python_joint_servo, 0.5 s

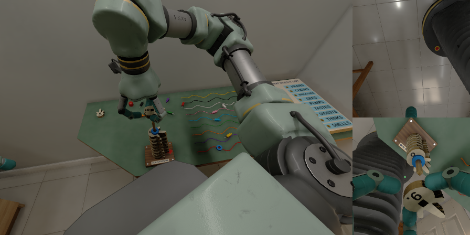R joints 96 33 -68 127 -122 136 -31, 357 -125 288, 0 0 -100, -21 -98 0, 34, tips 0 -22 133, 24 12 134, -24 11 134. L joints 125 54 -94 126 -101 120 -58, 348 241 339, 0 0 -100, 0 -100 0, 142, tips 0 82 147, 71 -41 147, -71 -41 147. Torso joints 328. Base. Head -34 50. Camera 89 -43 597, 53 -36 -77, -56 -83 0
right.servo_j([1.669, 0.569, -1.181, 2.213, -2.130, 2.379, -0.542])
right.gripper.move(0.034)
right.move_thumb(0.000, -0.022, 0.133)
right.move_index(0.024, 0.012, 0.134)
right.move_middle(-0.024, 0.011, 0.134)
left.servo_j([2.177, 0.942, -1.644, 2.192, -1.757, 2.100, -1.015])
left.gripper.move(0.142)
left.move_thumb(0.000, 0.082, 0.147)
left.move_index(0.071, -0.041, 0.147)
left.move_middle(-0.071, -0.041, 0.147)
torso.move(0.328)
base.move(0.000, 0.000, 0.000)
head.move(-0.599, 0.877)

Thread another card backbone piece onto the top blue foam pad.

right.servo_j([1.635, 0.566, -1.217, 2.218, -2.170, 2.346, -0.533])
right.gripper.move(0.019)
right.move_index(-0.010, 0.008, 0.110)
right.move_middle(0.010, 0.008, 0.110)
